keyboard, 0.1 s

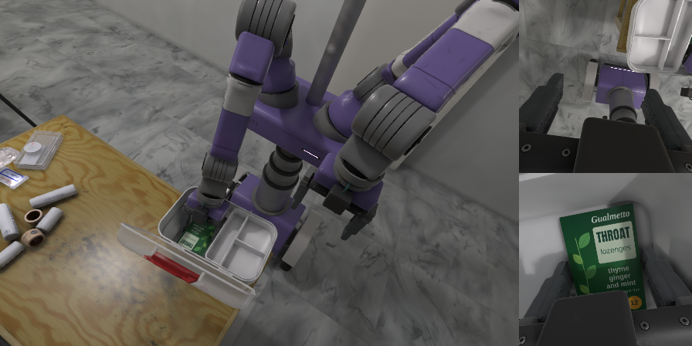R -31 671 323, -14 94 -32, -91 0 41, 83. L 197 398 250, 0 100 0, -86 0 51, 94. Camera 695, 15 76 63, 98 -20 0

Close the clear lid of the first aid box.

R> r5 z7
